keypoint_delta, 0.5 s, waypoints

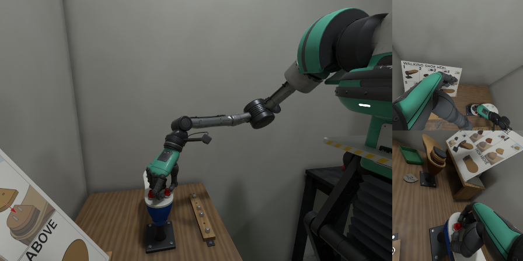R -82 327 504, 1 100 1, -49 1 -87, 14, tips 17 27 106, 17 67 108, 6 43 74, -10 41 65, -21 39 59. L -37 -151 229, -13 68 72, 85 -29 43, 96, tips 15 12 123, 21 -106 124, 4 -106 125, -13 -107 122, -28 -104 102. Base. Camera 494, 1 24 97, 100 -2 0

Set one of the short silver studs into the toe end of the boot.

R510470527503499504498499496t499500500i500501500m500500500r500500500l500500500 L500500500500499500501499500 B500500500
